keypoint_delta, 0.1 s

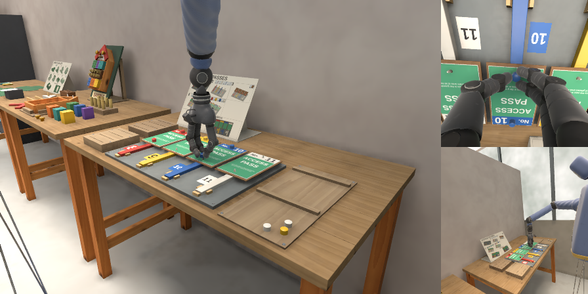R -66 394 1017, 0 100 -1, -73 0 68, 6, tips 0 -16 176, 15 13 178, -15 13 177. Base. Camera 444, 0 35 94, 100 1 0

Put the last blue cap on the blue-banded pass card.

R501504500496499506505499498t500506498i500496499m500495498 B500500500
